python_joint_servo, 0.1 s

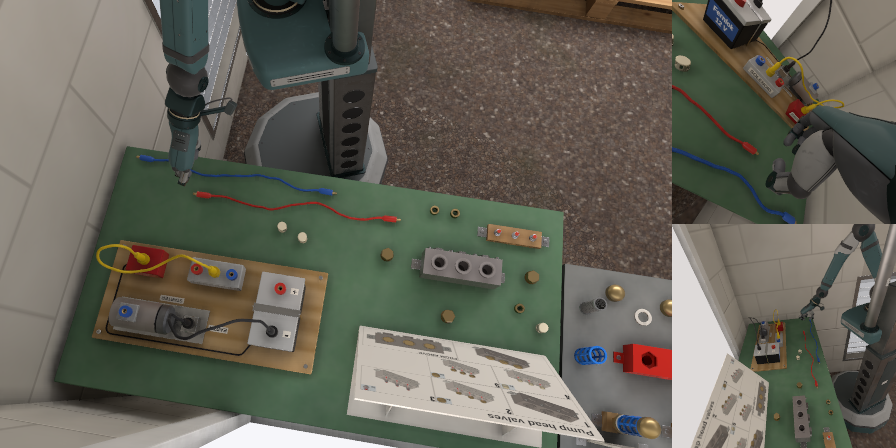R joints -50 20 137 -10 -15, 327 331 115, 10 -13 -99, 46 88 -7, 13, tips 17 27 107, 18 67 108, 6 44 74. Torso joints 700. Base. Camera 108 853 1174, -7 -29 -96, -98 20 1
arm.servo_j([-0.879, 0.341, 2.390, -0.183, -0.265])
arm.gripper.move(0.013)
arm.move_thumb(0.017, 0.027, 0.107)
arm.move_index(0.018, 0.067, 0.108)
arm.move_middle(0.006, 0.044, 0.074)
torso.move(0.700)
base.move(0.000, 0.000, 0.000)

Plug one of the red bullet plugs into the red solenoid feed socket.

arm.move_thumb(0.017, 0.027, 0.106)
arm.move_index(0.017, 0.067, 0.108)
arm.move_middle(0.006, 0.044, 0.075)
base.move(0.005, 0.000, 0.024)
